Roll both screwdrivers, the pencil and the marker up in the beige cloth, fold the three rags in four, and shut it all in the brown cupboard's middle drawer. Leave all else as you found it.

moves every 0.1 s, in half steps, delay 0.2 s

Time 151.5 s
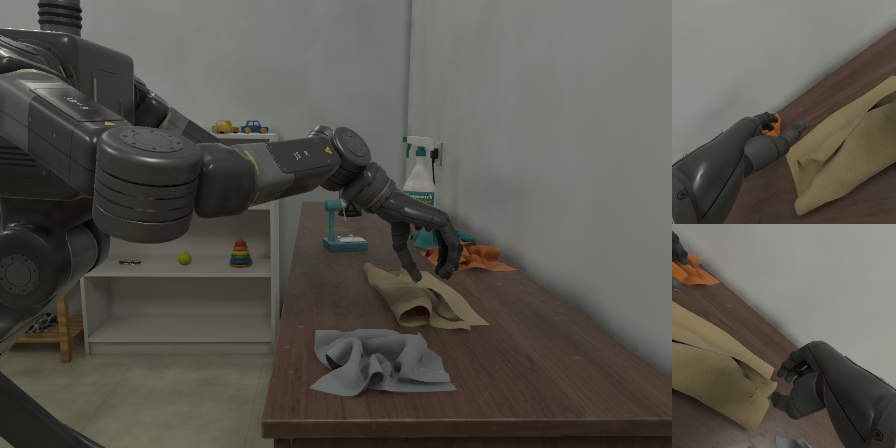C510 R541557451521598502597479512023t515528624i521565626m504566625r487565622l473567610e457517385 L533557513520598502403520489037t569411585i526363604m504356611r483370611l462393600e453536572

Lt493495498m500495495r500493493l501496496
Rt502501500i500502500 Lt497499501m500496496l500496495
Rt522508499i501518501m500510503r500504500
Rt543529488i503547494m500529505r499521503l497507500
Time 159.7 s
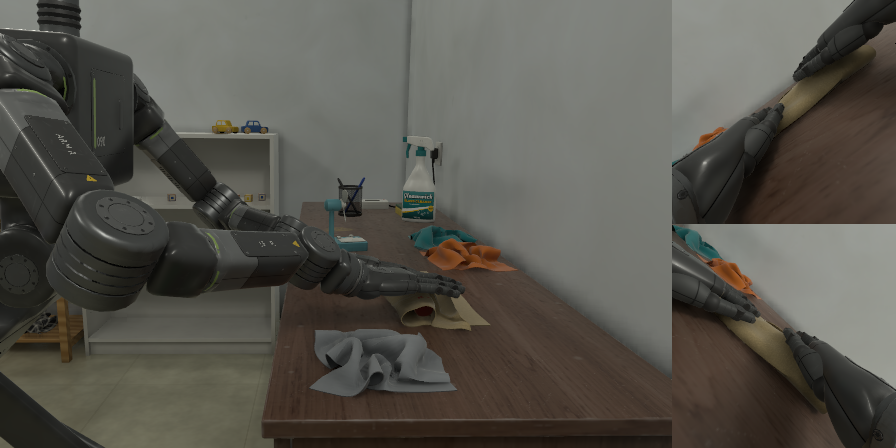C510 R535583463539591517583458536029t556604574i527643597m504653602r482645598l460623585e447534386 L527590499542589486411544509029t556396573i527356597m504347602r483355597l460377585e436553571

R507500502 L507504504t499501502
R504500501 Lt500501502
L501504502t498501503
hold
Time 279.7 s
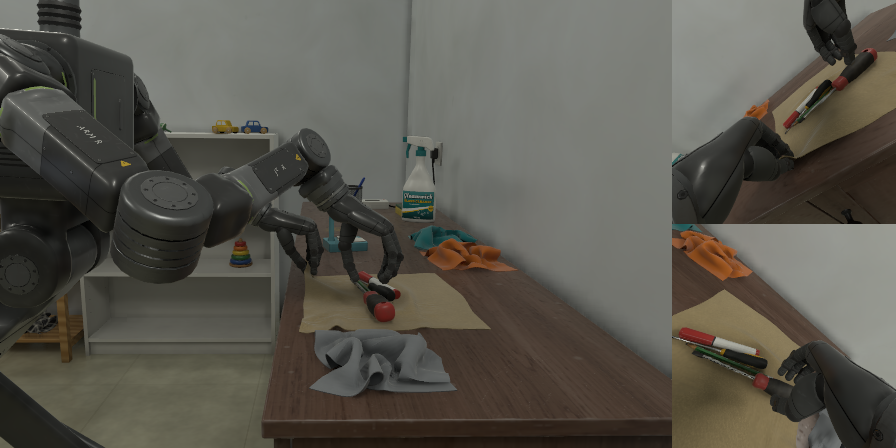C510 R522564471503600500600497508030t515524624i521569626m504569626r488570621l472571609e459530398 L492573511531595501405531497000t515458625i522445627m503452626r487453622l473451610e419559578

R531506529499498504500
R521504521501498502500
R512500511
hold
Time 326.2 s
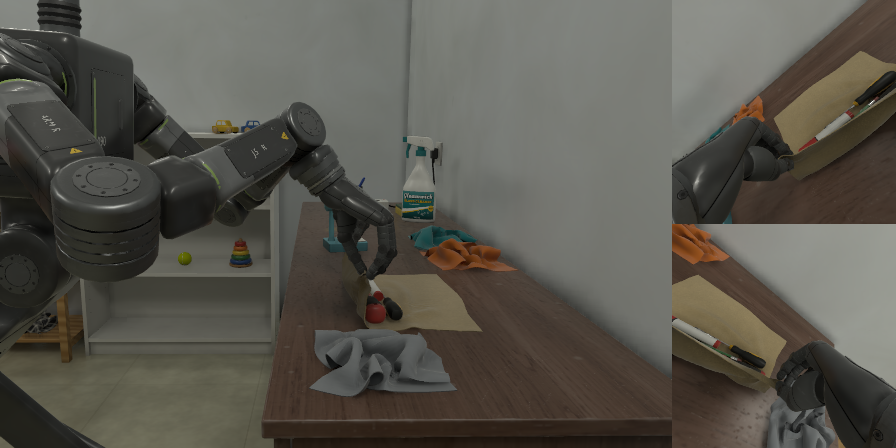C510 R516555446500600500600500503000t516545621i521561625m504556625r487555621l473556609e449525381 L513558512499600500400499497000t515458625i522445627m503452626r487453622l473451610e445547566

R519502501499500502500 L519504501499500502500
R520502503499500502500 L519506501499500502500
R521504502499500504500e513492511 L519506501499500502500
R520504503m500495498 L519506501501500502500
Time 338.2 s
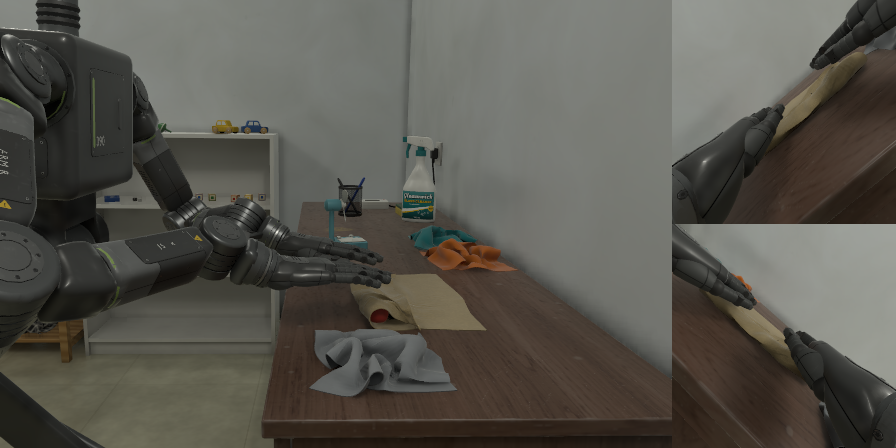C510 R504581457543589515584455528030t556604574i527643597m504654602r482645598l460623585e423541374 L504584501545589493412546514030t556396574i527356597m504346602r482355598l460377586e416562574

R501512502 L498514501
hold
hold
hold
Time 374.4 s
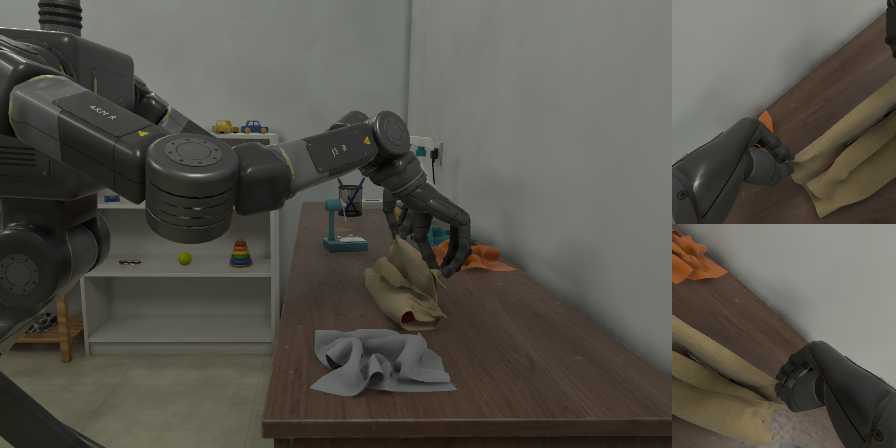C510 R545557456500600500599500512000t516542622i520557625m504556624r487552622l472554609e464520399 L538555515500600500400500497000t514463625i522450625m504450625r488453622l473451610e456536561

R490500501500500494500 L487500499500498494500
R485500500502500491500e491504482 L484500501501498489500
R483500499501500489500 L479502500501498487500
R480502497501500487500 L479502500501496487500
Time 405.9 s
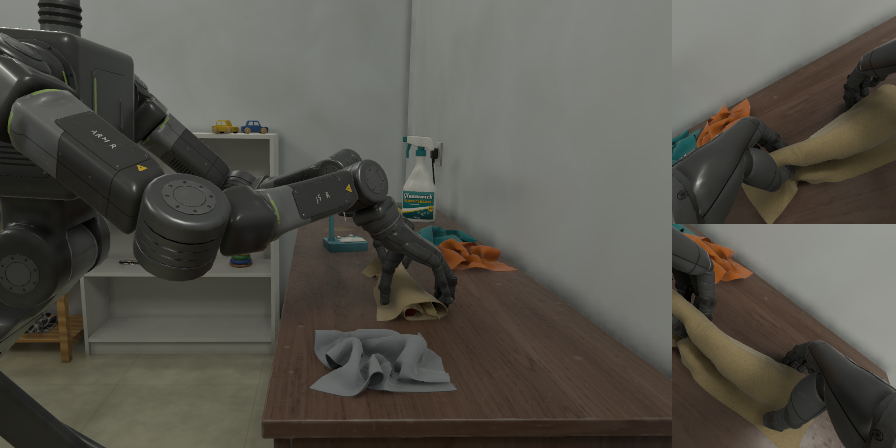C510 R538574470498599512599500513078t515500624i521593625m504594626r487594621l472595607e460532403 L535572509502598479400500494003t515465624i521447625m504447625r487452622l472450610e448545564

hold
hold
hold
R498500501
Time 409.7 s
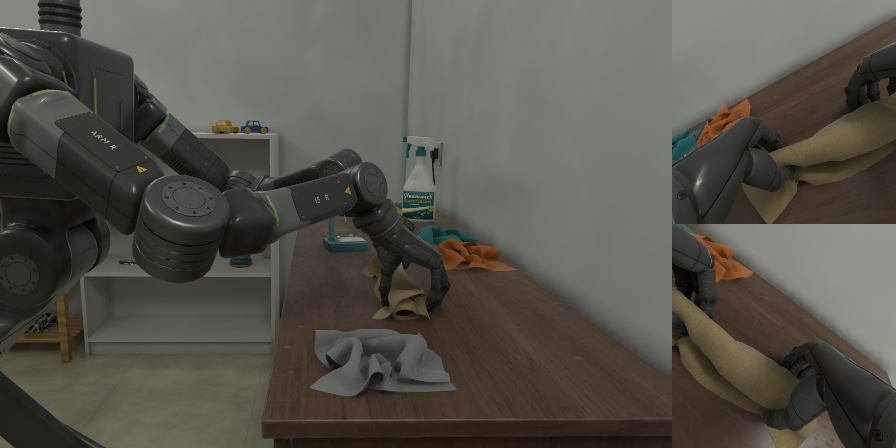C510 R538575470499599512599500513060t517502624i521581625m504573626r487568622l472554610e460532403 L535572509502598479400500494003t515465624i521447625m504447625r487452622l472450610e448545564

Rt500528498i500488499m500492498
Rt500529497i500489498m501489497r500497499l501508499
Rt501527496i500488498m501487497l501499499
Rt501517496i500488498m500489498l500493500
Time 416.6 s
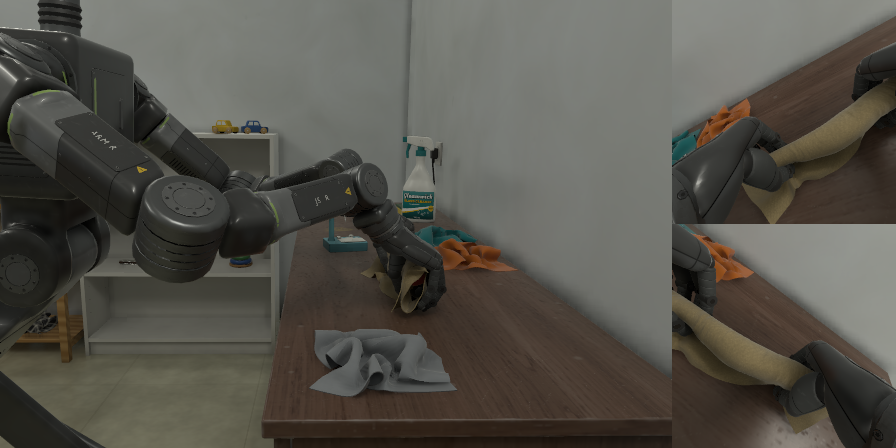C510 R538575470499599512599500513001t516537623i521557625m504548625r488558620l472549609e460532403 L535572509501598479400500494003t515465624i521447625m504447625r487452622l472450610e448545564

R501476504500500494500 L501480504500500494500
R504472505502500491500 L502478506500500494500
R504472507502500491500t501515495i500488496m500493497r500500501 L504480507500500492500
R504476507502500491500t501517494i500487495 L506482507500500492500
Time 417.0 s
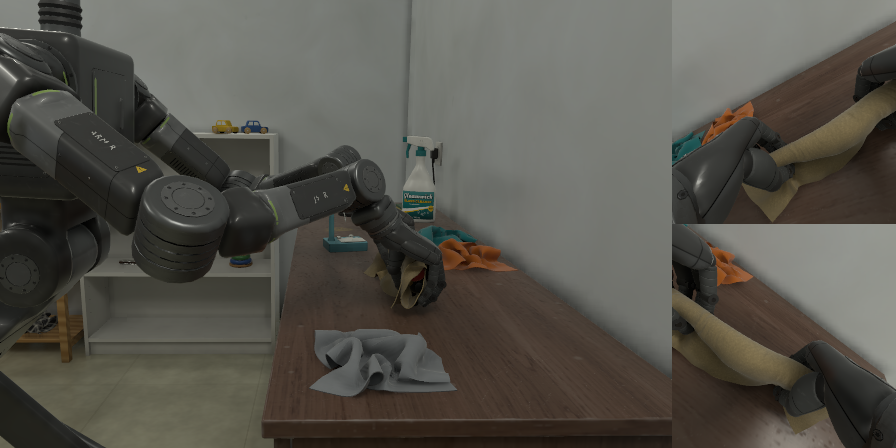C510 R539571471503599513599495513001t516537623i521557625m504548625r488558620l472549609e460532403 L536568510506598480400504493003t515465624i521447625m504447625r487451622l472450610e448545565

R507478509502500491500t501518493m501492496 L507484509501500489500
R508482512501500487500t501519493i499487495r500498500 L508486512502500487500
R508484514502500487500 L511488516502500487500
R509486516502500485500 L513490515500502485500
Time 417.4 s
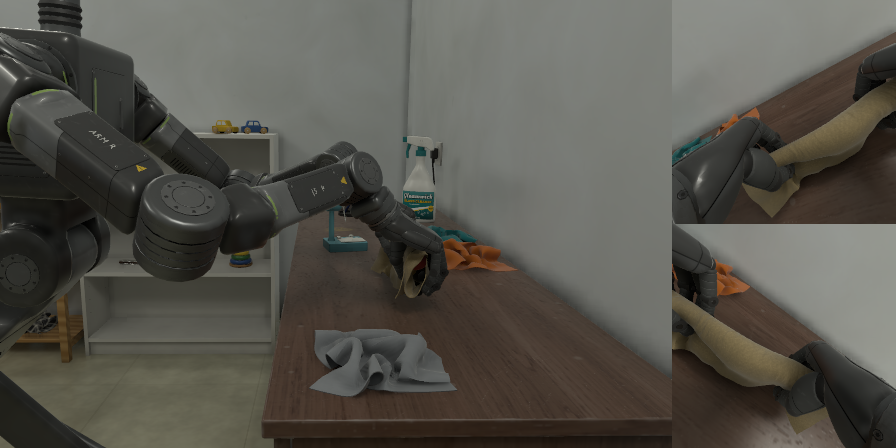C510 R540568473508599514599490513000t516536623i522556625m504548626r488558621l472549609e460532403 L537566512512597480401511493003t515465624i521447625m504447625r487451622l472450610e447545566

R513486515502500485500r500498499 L513490517500502485500
R513488517502500485500 L513492517500502485500
R513488517502500485500 L515492516502500485500
R513488515502502487500 L515494516502500485500
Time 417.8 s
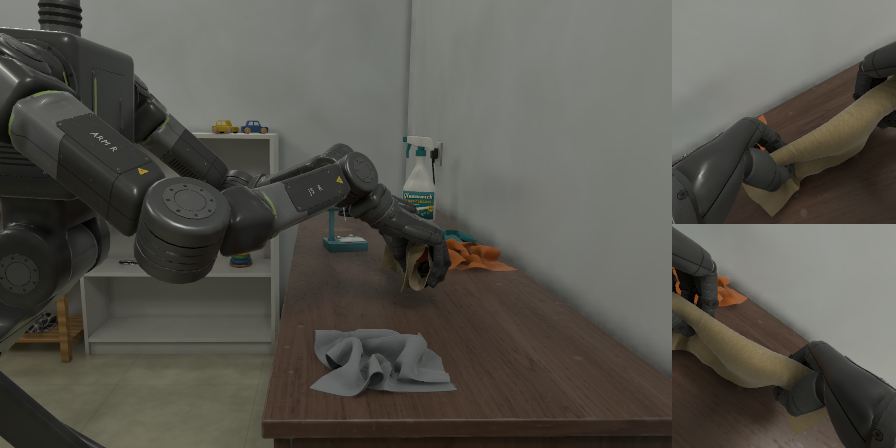C510 R543566476518597515597480513000t516536623i522556625m505548626r488555620l472549609e460533405 L541564515521596480402520494003t515465624i521447625m504447625r487451622l472450610e446545569

R511488516502502487500 L513494515501500487500
R510490514501500489500 L510494514501500489500
R507492509500500492500 L509494510502500491500
R504494505500500494500
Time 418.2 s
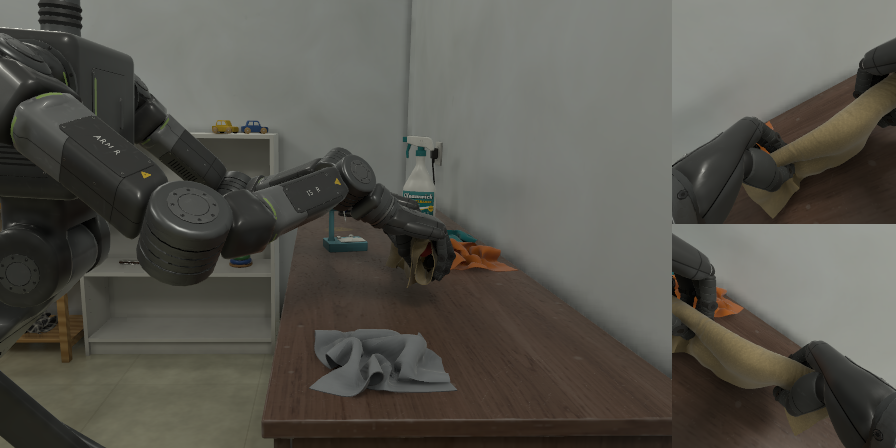C510 R546564479527595516595471512000t516536623i522556625m505547626r488555620l472549609e460534407 L544563518529594481404529495003t515465624i521447625m504447625r487451622l472450610e444546571

L501496502
L498496501499500498500
hold
L498498501
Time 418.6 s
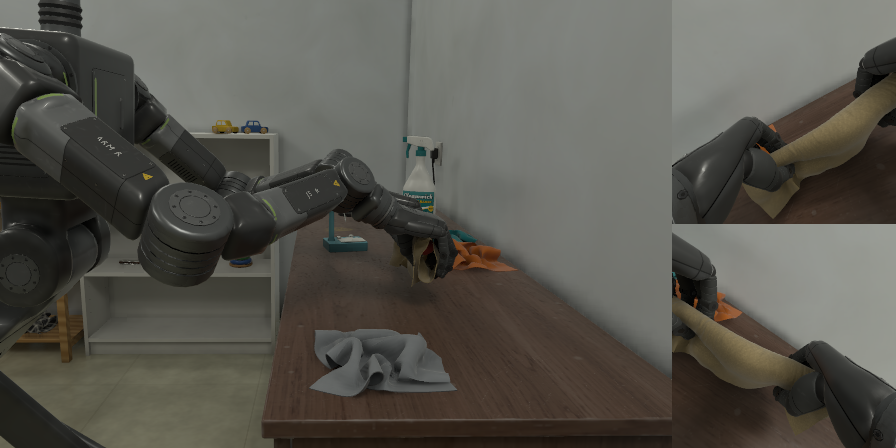C510 R547564480529594516594469512000t516536623i522556625m505547626r488555620l472549609e460535408 L545563519531593481405530495003t515465624i521447625m504447625r487451622l472450610e444546571

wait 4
R498496499 L498498499
hold
hold
R498498499 L498498499
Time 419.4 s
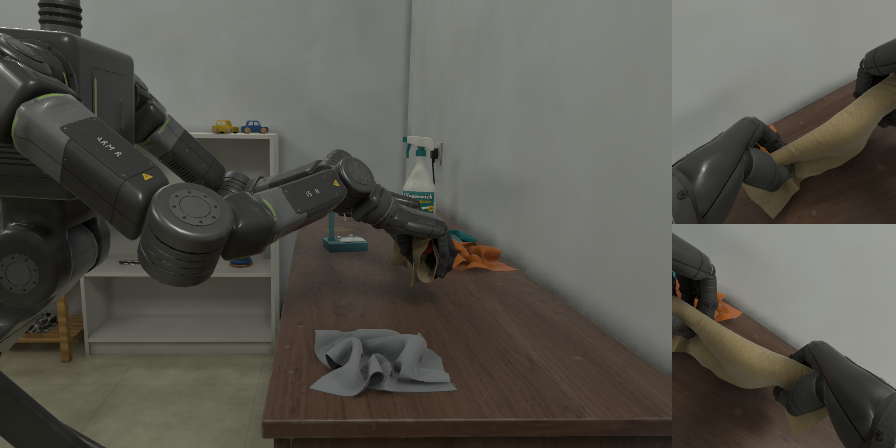C510 R547564480529594516594469512000t516536623i522556625m505547626r488555620l472549609e460535408 L545563519531593481405531495003t515465624i521447625m504447625r487451622l472450610e444546571

R495500497501500498500 L496500499
R493502498 L494502500501500498500
R491504498500500494500 L492506500502500493500
R489504499500500494500 L490508501502500491500
R487508499502500493500 L487508499500500494500
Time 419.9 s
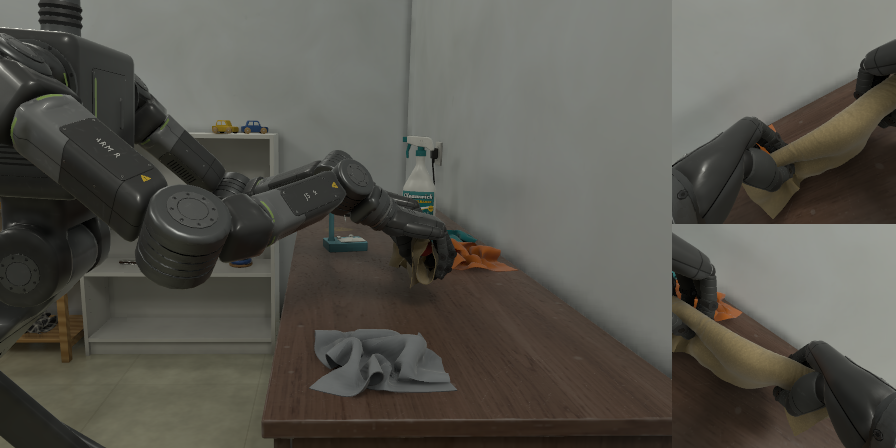C510 R546565479530594516594468512000t516536623i522556625m505547626r488555620l472549609e459536407 L544563518532593481405532495003t515465624i521447625m504447625r487451622l472450610e442547571

R489506499502500493500 L490508501500500494500
R489506499502500491500 L490508501500500494500e488508508
R489508499500500492500 L490508501502500491500e488508508
R489508499500500494500 L487508499502500493500
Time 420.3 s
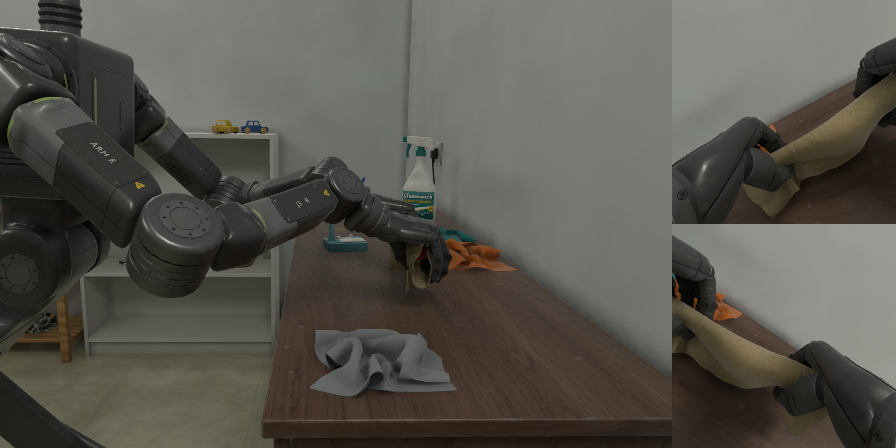C510 R545566479535592517592463511000t516536623i522556625m505547626r488555620l472549609e456539406 L542566519537591481407537495003t515465624i521447625m504447625r487451622l472450610e439549572

R489506499500500494500e492506494 L489506499500500494500
R487506499502500493500e490508493 L489506499500500494500
R487506499502500493500 L490508501500500494500
R487506499500500494500 L488508501500500494500
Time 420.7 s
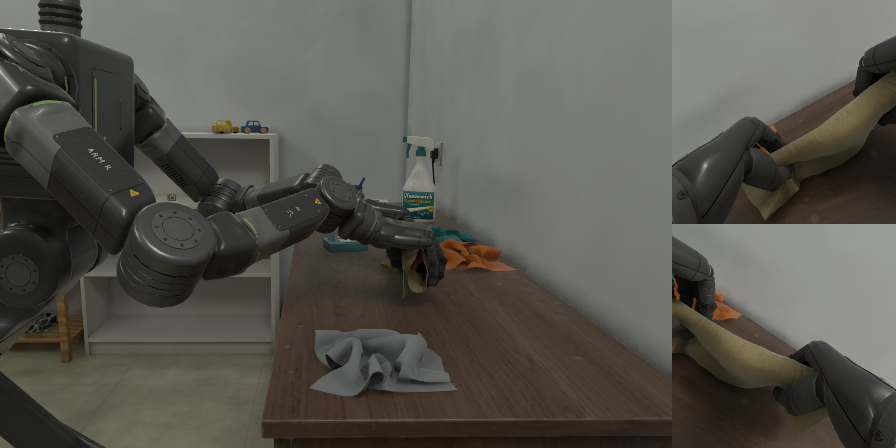C510 R543568479539591517591459511000t516536623i522556625m505547626r488555620l472549609e454541405 L541567518541589481409541496003t515465624i521447625m504447625r487451622l472450610e436551573

R489504499500500494500 L488506501500500494500
R487506499500500494500 L487506499500500494500
R487504499 L487506499500498494500
R487504499501500496500 L487506499501498496500
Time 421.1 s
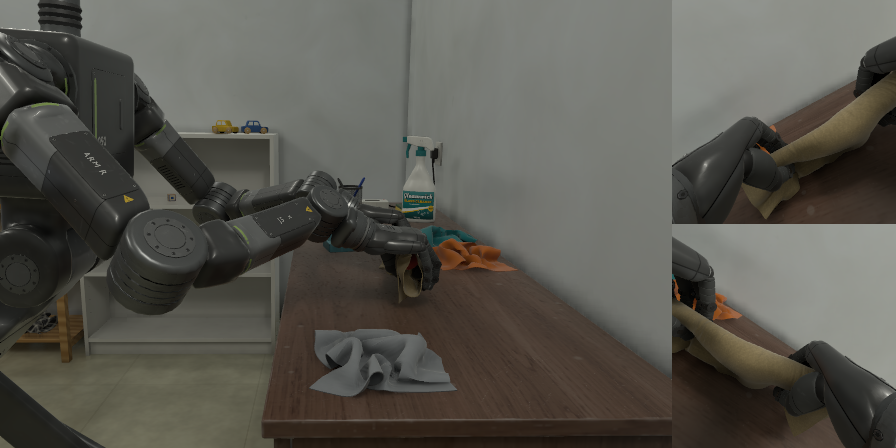C510 R541570479543589518589455511000t516536623i522556625m505547626r488555620l472549609e451543404 L539569519545587481411545496003t515465624i521447625m504447625r487451622l472450610e433554574

R487504498501500496500 L487506499501500496500
R487504498501500496500 L487504499501500496500
R485504500501500496500 L487506499501500496500
R487502499501500496500 L487504499501500496500
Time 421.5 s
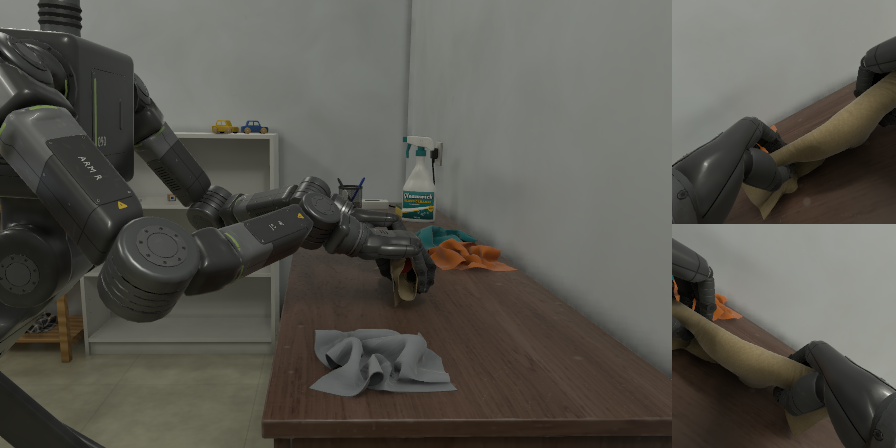C510 R539571479546587518587452510000t516536623i522556625m505547626r488555620l472549609e449545403 L537571518547586482412548496003t515465624i521447625m504447625r487451622l472450610e430556573

R487502499501500496500 L487504499501500496500
R487502499501500496500 L485504500501500496500
R485502500501500496500 L485504500501500496500
R485500500501500496500 L485504500501500496500
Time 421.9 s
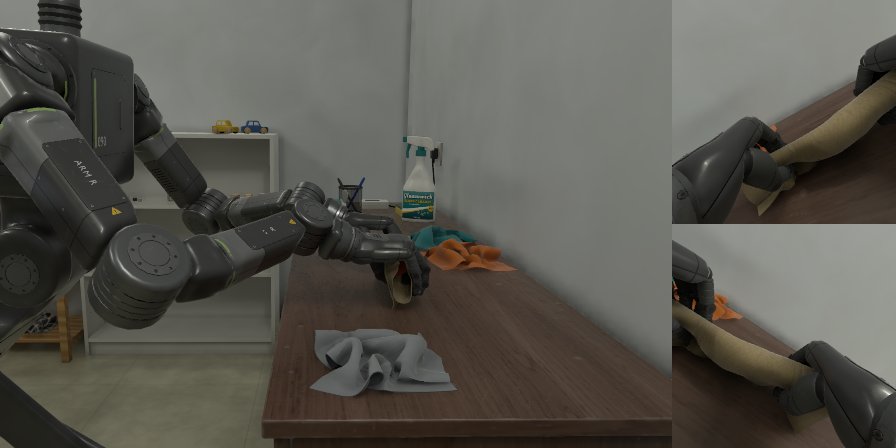C510 R537573479548586518586450510001t516536623i522556625m505547626r488555620l472549609e447547403 L535572518550585482414550496003t515465624i521447625m504447625r487451622l472450610e427557574

R485502500501500496500 L487502499
R485502498 L487502499
R485502498 L485504500499500498500
R487500499499500498500 L485504500501498496500
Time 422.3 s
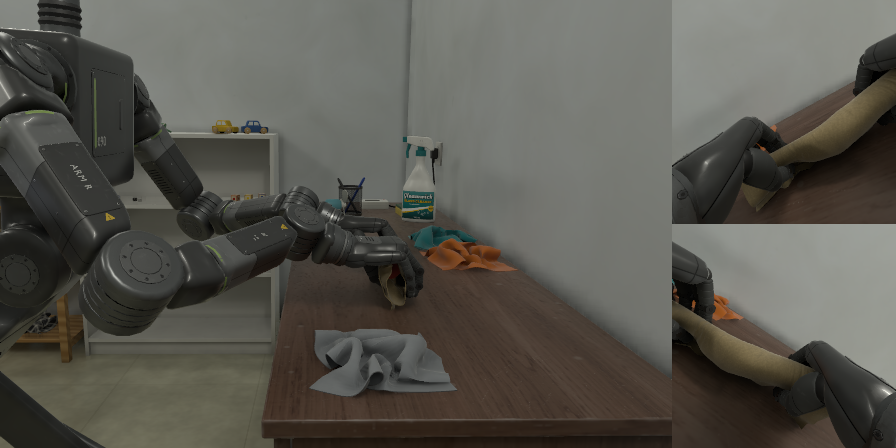C510 R535573479550585519585448510001t516536623i522556625m505547626r488555620l472549609e444549402 L532573518552584482415552496003t515465624i521447625m504447625r487451622l472450610e424558574

R487500499499500496500 L485502500
R485500500 L487502499
R487500499501500498500 L489502499499500498500
R489500499 L492502500
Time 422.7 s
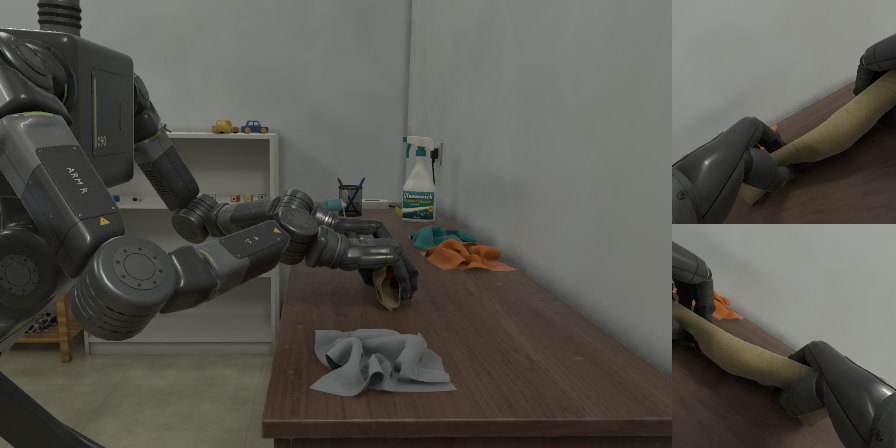C510 R533574479551584518584446510001t516536623i522556625m505547626r488555620l472549609e443550402 L530574518553583482416554496003t515465624i521447625m504447625r487451622l472450610e421560573

L494500500
hold
hold
R498496499499500502500m500493496 L498500501501500504500
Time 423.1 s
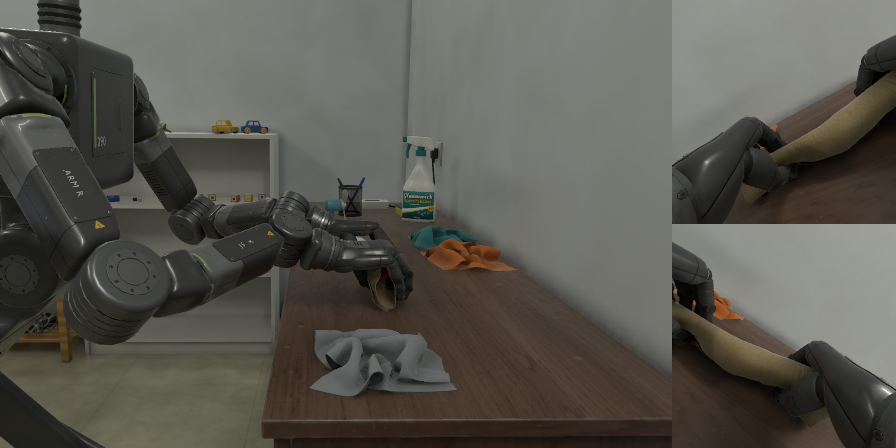C510 R531574479552583519583446510001t516536623i522556625m505547626r488555620l472549609e441551402 L529574518554582482416554496003t515465624i521447625m504447625r487450622l472450610e420560573

R498496499498500507500t500511496i498495498m499501499r500506502l498507502e513486494 L496500501500500508500t500498500i500498500m500496501r500495501l499494501
R496496501499500511500t499489501i499515501m498523502r500520503l497520503 L496500501499500511500t500513501i500483502m500482502r499479502l498479502
R498496501499500511500t499471502i499525501m499542502r500532501l499535501 L496498499499500511500t499525501i500477501m500471501r499469501l501470501
R496498501499498511500t499466501i500531500m500534500r500525500l501531498 L498498499499500511500t499529501i499474500m500477500r500470499l502472499
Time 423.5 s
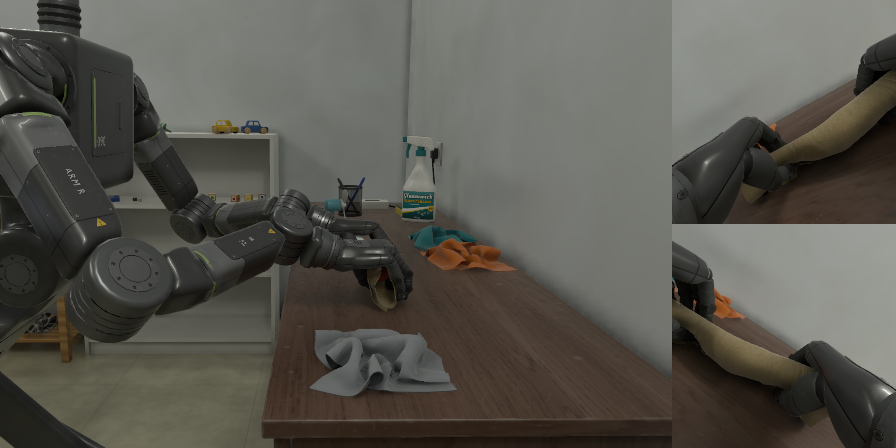C510 R531574479548586518586450510012t516534623i521563626m503559627r487568623l469562612e443549401 L529574518550585482414550496014t516466623i521438627m504436626r486438624l470437612e422559574

R496502499497498511500t500465500i500522499m501517498l502520497 L498502499499500511500t499530500i500482499m500485499r502483498l502483498
R494508500498500513500t499467498m501508498r500507499l503509497 L496508499499500513500t499528499i500490499m500494499r501493498l501491498
R494512500498500513500t500467497l501508497 L496510499501500512500t498528498r501498499
R494514500498500513500t501468496 L498510499501500512500t498527499
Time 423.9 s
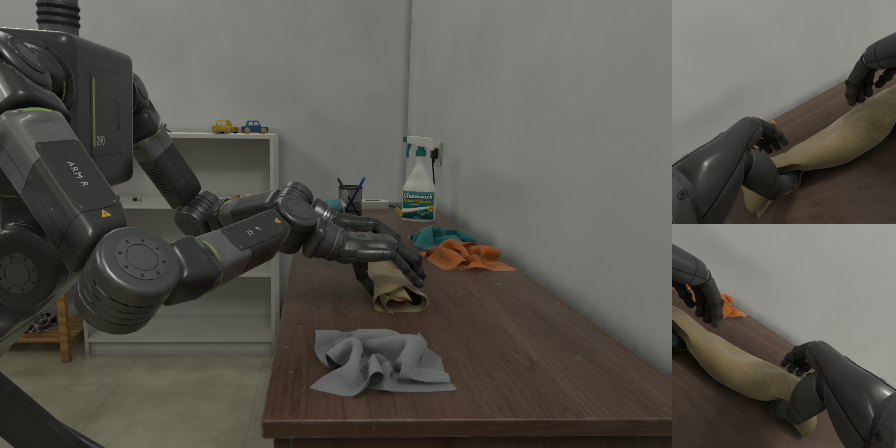C510 R531572479544588518588454511057t516516624i521590625m504586626r487588622l471588610e446547401 L528572518545587481411545495050t517481623i521416626m504416626r487415622l472414610e424558575

R494518500498500513500t501471496l500502500 L498512501501500512500t498524499
R494520500498500513500t501474495l500501500 L496514501499500513500t498522499e512490507
R492520500498500513500t500476495 L496516499499500513500t496520498
R491520498498500513500 L494516500499500513500
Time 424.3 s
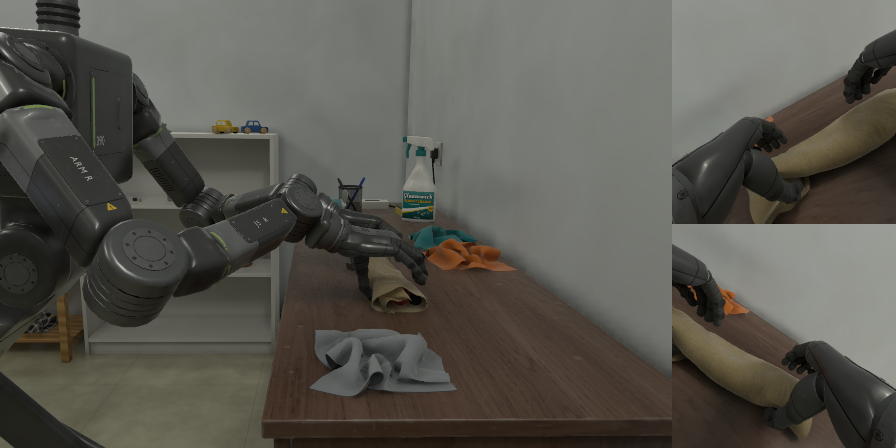C510 R530571479536592517592462511073t517503624i521591625m504590626r487591621l472593608e448545401 L528572518538591481407538495061t518491624i521415626m504415625r488414622l472412609e427556576

R491520498497500511500 L494516500501500512500
R491520498499500511500t499486496 L494516500501500512500t495516497
R489518499499500511500t498491497 L494516500501500510500t495513497
R489518499499500511500t498495498 L491514498501500510500t495510498
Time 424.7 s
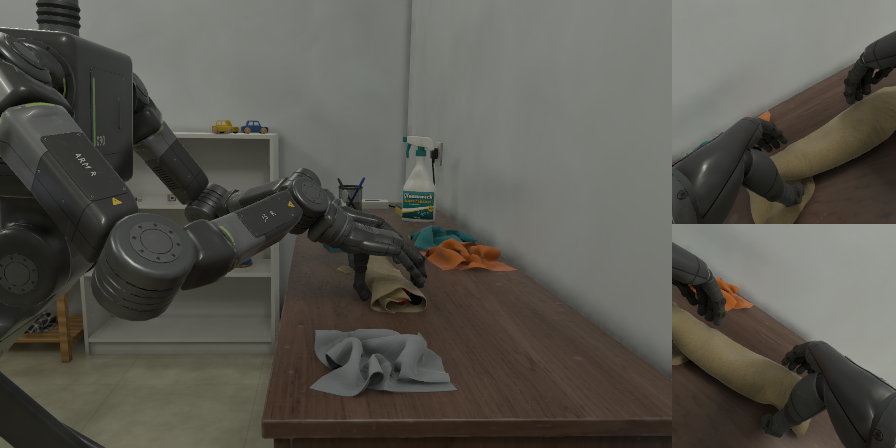C510 R529572479528595516595470512080t517495622i521591625m504590626r487591621l472593608e450543401 L527572518530593481405530495066t517496623i521415626m504415625r488414622l472412609e430554576

R491514498496500509500t498496498 L492512500501500510500t496506498
R491512498496500509500t497496499 L492510500501502510500t496505499
R491510498499500511500 L494508500501500510500t497506501i500501500m500501500r500502500l500502500
R489510499499500513500t499507502m500497500 L494506500501500510500t499493503i500505500m500503500r500507500l500507500
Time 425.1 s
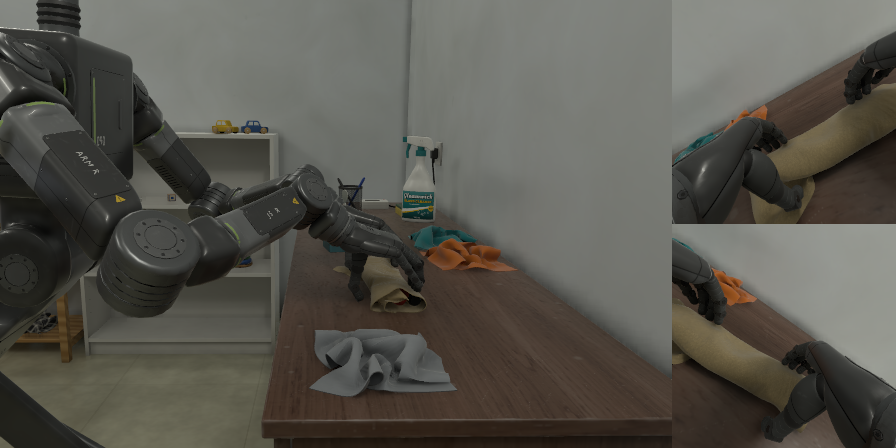C510 R528573479523596515596475512085t515492620i521591625m504593625r487592621l472593608e451542402 L526573518524595481403524495066t515496622i521415626m504415625r488414622l472412609e432553576

R489510499499500513500t501511503m500495500 L493506498499500511500t500484502i500509499m500506499
R487512499498500515500t501511503i500499500 L492506500498500509500t501480500i499511499m501506499
R485512500498500515500t501506502m499494501r500498501 L492504500498500509500i500509499m500506499r500505500l500504500
R483514499498500515500t500502501m499493501r500497501 L494502500500500508500t500492499i500507500m500507500r500508500l500508500
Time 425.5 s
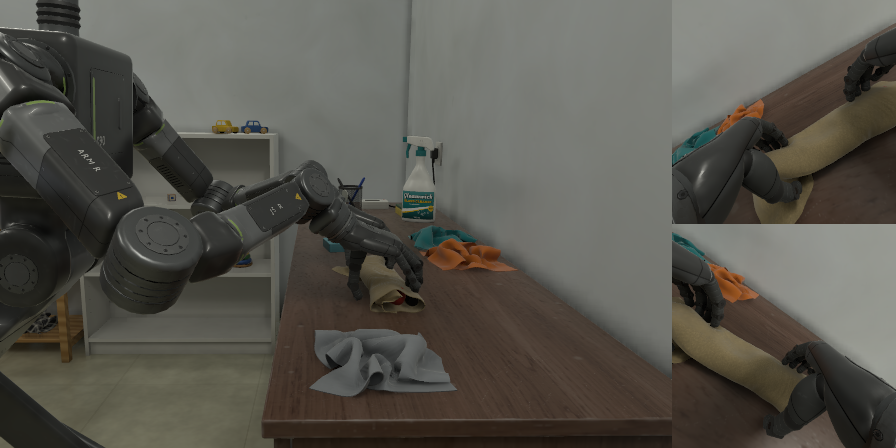C510 R527572478517598514597481512075t515502624i521591625m504594624r487592621l472593608e452541402 L524574518516597480401516495042t516480624i521425625m504421624r488421622l472419609e433552576

R483516499498500515500m499492501 L494498500500500508500t500499500i500505500m500507500r500510500l500510500
R485516498i500499501 L493498498500500506500m500507500r500509500l500509500
Rm500491501r500497500 L496500499t500502500i500502500r500507500l501506500
Rm500490501 Lt499502500m500504500r500505500l501504500
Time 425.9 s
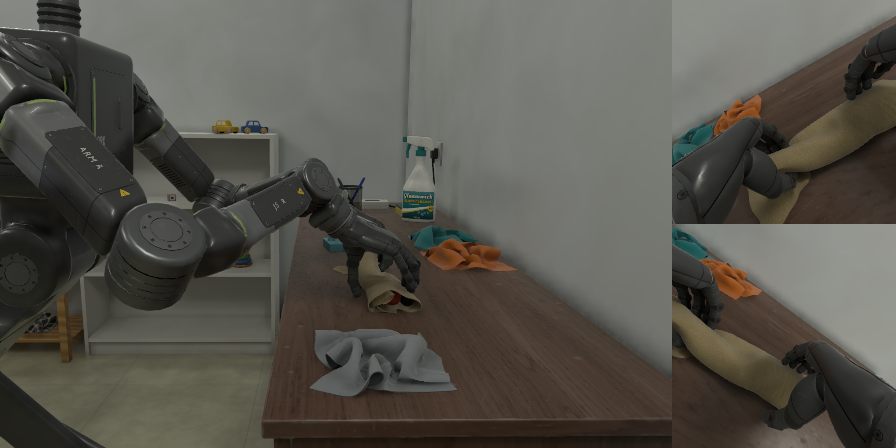C510 R525572478513598513598485512075t515503624i521591625m504594625r487592622l472593608e453540402 L523574518512597480401511495032t516476624i521430625m504428624r488430622l472429609e434551576

Ri500498500m500490501r501497500 Lr500504500l500503500
Rm500489501r501497500 Lt500502501m500502501
hold
Li500501501l500501500
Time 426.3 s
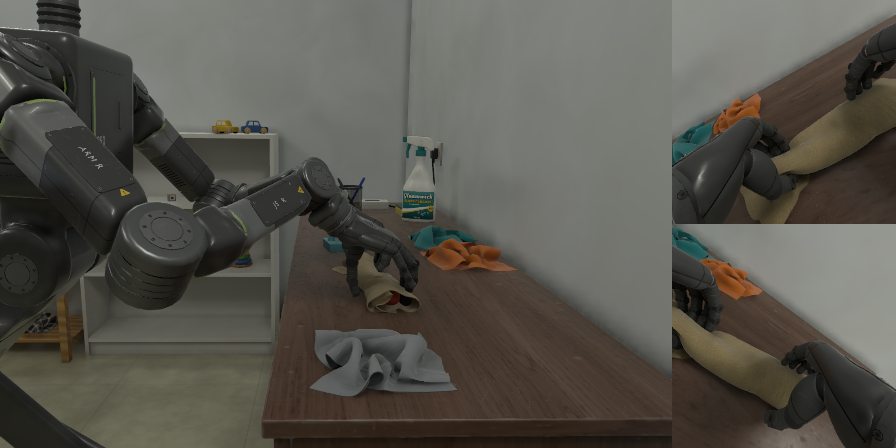C510 R525571479513598513598485513073t515503624i521589626m504592625r488590621l472593608e453540402 L523574518511597480401511495032t515478624i521432625m504431625r488435622l472434610e434551576

Rm499490501 Lm500502500r500502500l500502500
Ri500501500
Rr499499501 Lt500499500i500502500m500502500r500503499l500502500
Rr499500501 Lm500502500
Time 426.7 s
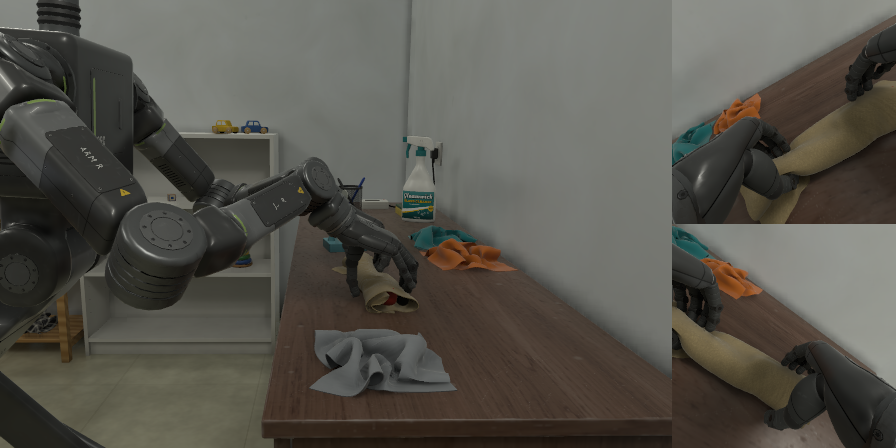C510 R525572479513598513598486513071t515503624i521589626m504589625r488589621l472593608e453540402 L523574518512597480401511495032t515479624i521432626m504432625r488437622l472436610e434551576

Rm500496500r499502500 Ll501501500
Rm500499500 Lt500498500r500502500l501501500
Rt500501500m500501500 Lm500502501l500501500
R498500499501500502500m501502500 Li500501500l500501500
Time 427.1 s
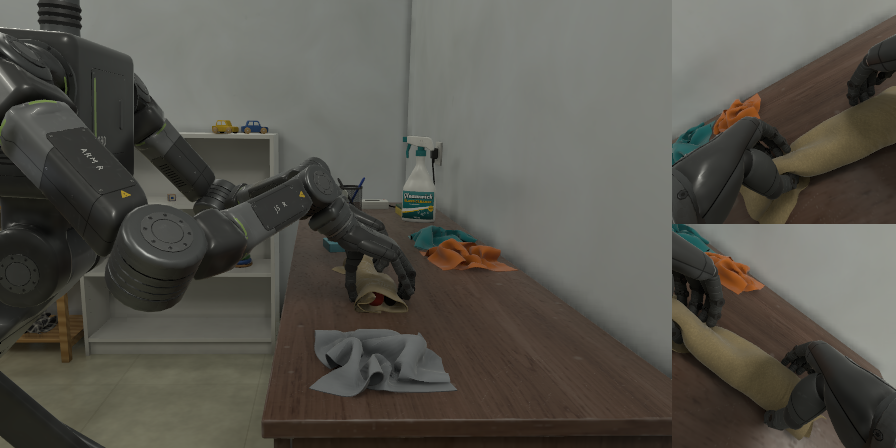C510 R524574478510599513599489512069t515503624i521590626m503584626r487590622l472593608e453541402 L523574518512597480401511495030t515478625i521434625m504434625r488439621l473437610e434551576

Rm501503500 Lm500502500r500502500l500501500
Rm501503499 Lt500498500i500502500m500502500l500502500
Rm500504499 Lr500502500
R498498501 Lm500502500
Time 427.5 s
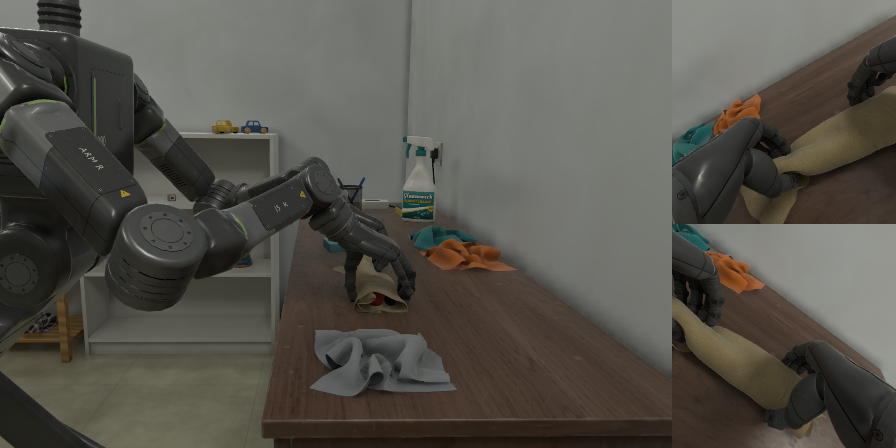C510 R524574478509599513599490512070t515503624i521590626m504587625r487591622l472593608e453540402 L523574518512597480401511495026t516477625i521436625m504435625r488440622l472439610e434551576

R498498501 Lt499498500i500501500r500502500l500501500
Rm500501500 Lm500502500
Li500501500r500502500l500501500
Lt500498500i500501500m500502500r500502499l500501500
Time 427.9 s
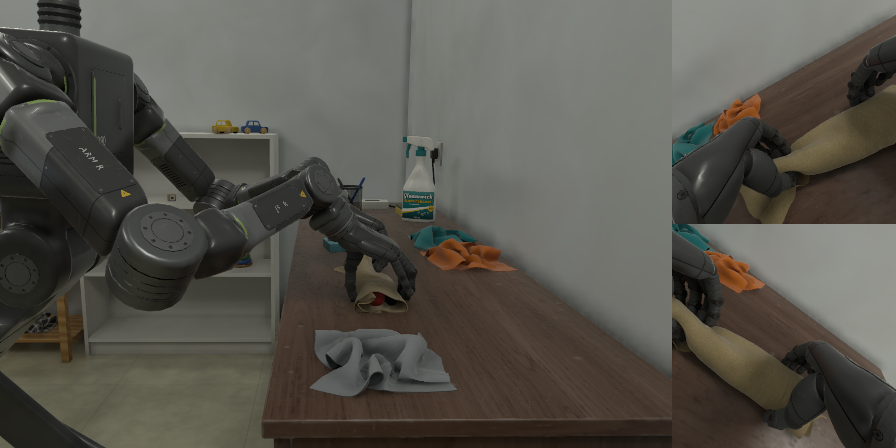C510 R524574478509599513599490512071t515503624i521590626m504590625r487591622l472593608e453540402 L523574518512597480401511495024t515476625i521437625m504436625r488441622l472440610e434551576

Li500501500m500502500l500502500
Lt500498500i500501500m500502500r500502500
Li500501500m500502500r500502500
Lt500498499i500501500l500501500
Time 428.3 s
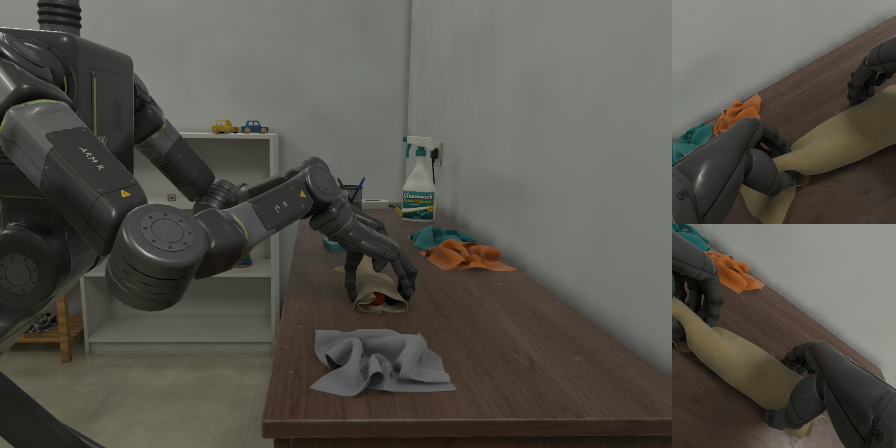C510 R524574478509599513599489512072t515503624i521590626m504590625r487591622l472593608e453540402 L523574518512597480401511495021t515474625i521438625m504438625r487443622l472442610e434551576

Li500501500m500502500r500502500
Lt500498500i500501500
hold
hold
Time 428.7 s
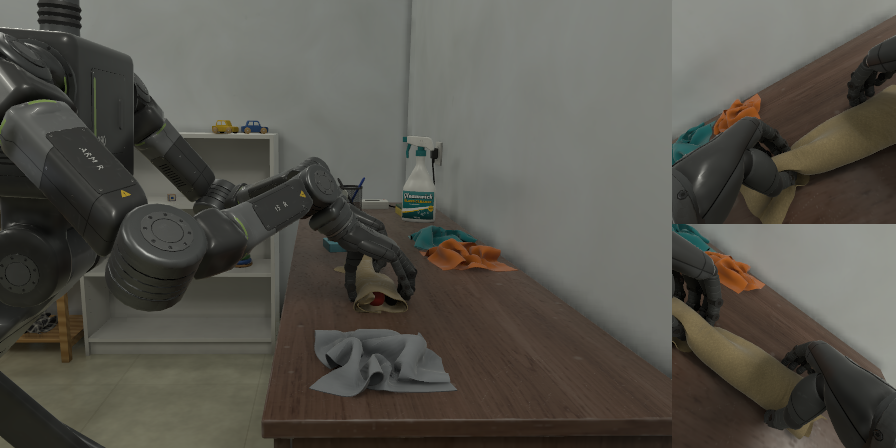C510 R524574478509599513599489512072t515503624i521590626m504590625r487591622l472593608e453541402 L523574518512597480401511495019t515473624i521440625m504440625r487444622l472443610e434551576

Lt500498500i500501500r500502499l501501500
Lm500502501
Rt500498500i500502499m500502500r500502500l500501499 Ll500502500
R500494500t500497500 L498498501i500501500
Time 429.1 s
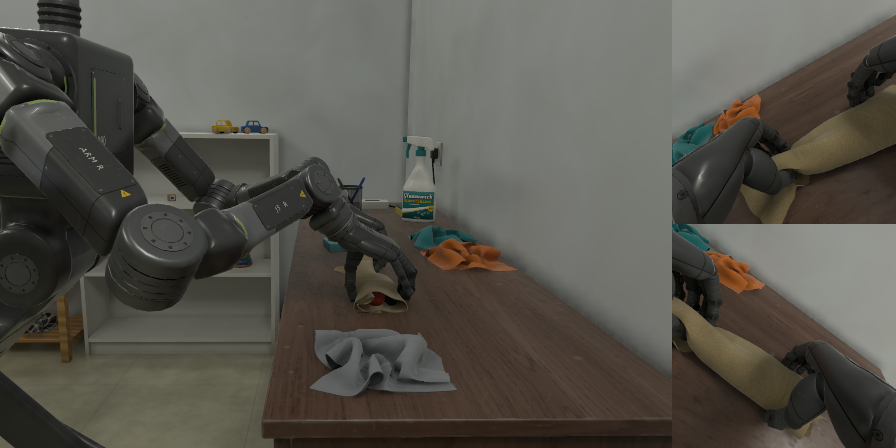C510 R524574478509599513599489512072t515503624i521590626m504590625r487591622l472593608e453540402 L523574518512597480401511495017t515472625i521440625m504441625r487445622l473444610e434551576

R499490498501502502500i500502500 L498494501502500501500t500498500i500501500m500502500r500502500
R501482498 L498486501l500501500
R501476496499500504500 L500478500504500501500i500501500r500502500
R502472493500500506500t500501500e515480496 L501470502504500501500t500498500i500502500m500501500r500502500l500502500
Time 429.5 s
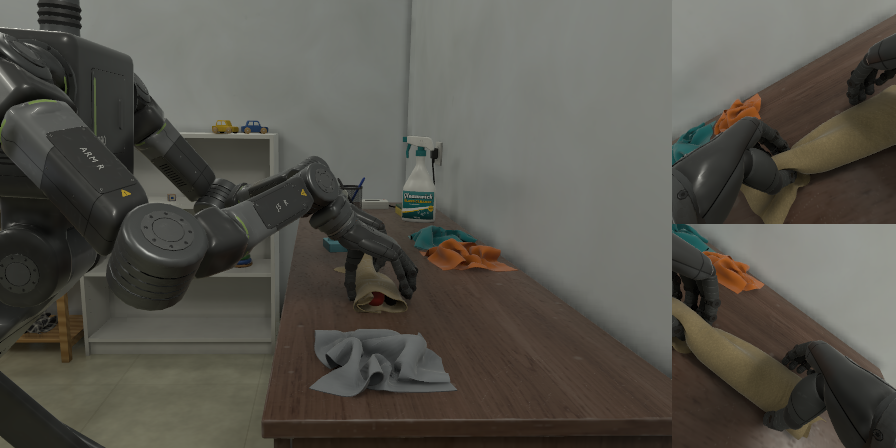C510 R524572478508599513599491512076t515501624i521592625m504592625r487592622l473590609e453540402 L523573518511598481401510495014t515471625i521441625m504442625r487447622l472445610e435551576

R502472487498502507500 L501466502506500500500m500501500
R503474482497504505500 L501468504507500502500t500498500m500501500r500502500
R503474480495504504500 L502470508507500504500i500502500m500502500l501501500
R504474478495504504500 L501472510507500504500t500498499r500502500l501501500
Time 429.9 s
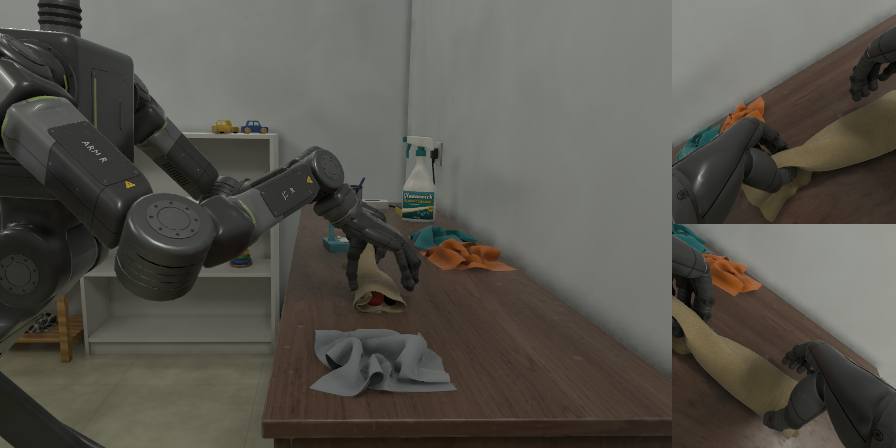C510 R525567475504599512599495510076t515501624i521592626m504592625r487592622l473590609e456537401 L523567519510598485401509496011t515469625i521443625m504444625r487449622l472447610e438549576

R504476476495502504500 L501472510505500505500t500498499m500502500l500502500
R503478474495504504500 L501472512505500505500t500497500i500502500
R503480474495504504500 L501474512507500504500
R503478474493504504500 L501474512507500504500r500501500
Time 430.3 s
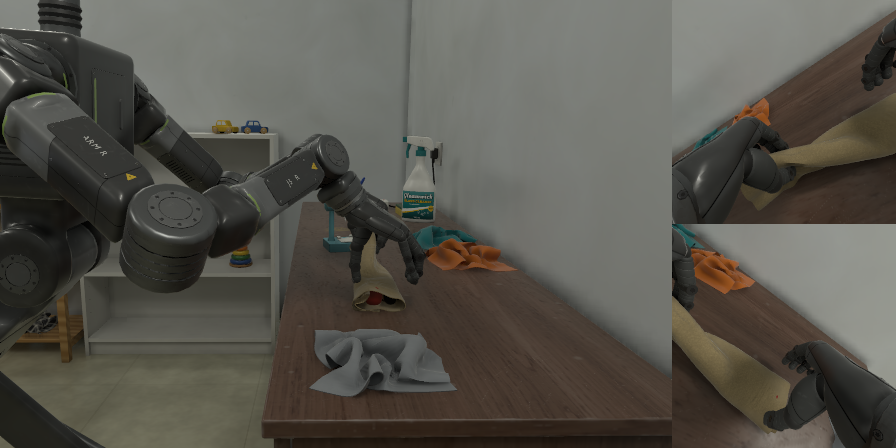C510 R526563471502600508600497508076t515502624i521592626m504592625r487592622l473590609e457534400 L524562521507599489400506496008t515468625i521444626m504446625r487450622l472449610e442546576

R503478474493502504500 L501474510507500504500t500497499i500503499m500502500r500502500l500501500
R503478474495504504500 L501474512507500504500l501502500
R505478474495504504500 L501474512507500504500
R503478474495504504500 L501474512507502504500
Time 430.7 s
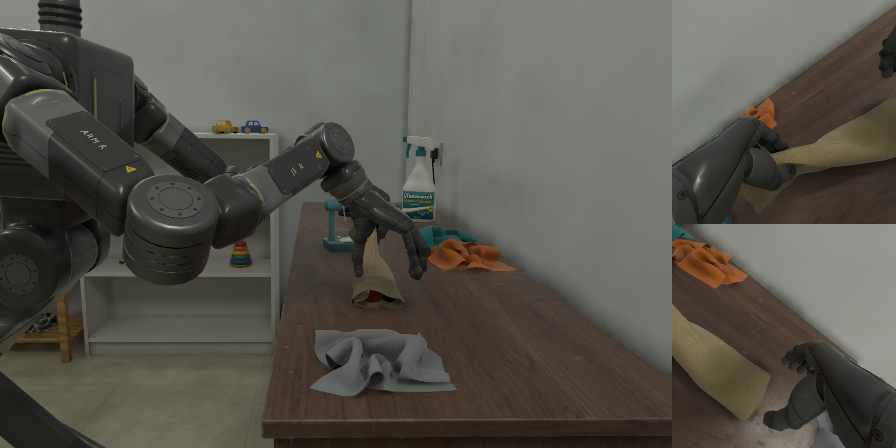C510 R527560466500600505600500506076t515502624i521592626m504592625r487592622l473590609e458531399 L524558524504600494400504496006t515467625i521445626m504447626r487452622l472450610e445543576

R504478476495502504500 L501474510507500504500
R502480477495504504500 L501476510505500505500
R503482480495504504500 L502480508505500503500
R500488485 L502484506503500503500
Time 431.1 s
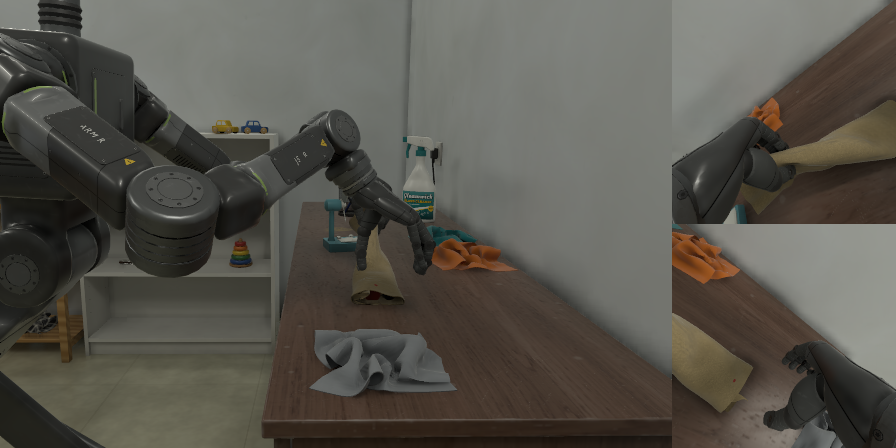C510 R528556461497600501600503503076t515502624i521592626m504592625r487592622l473590609e459528397 L525554526501600499400501497006t515467624i521445626m504447625r487452622l473451610e448539576

R500492492 L499490502502500501500
L498494501
hold
hold
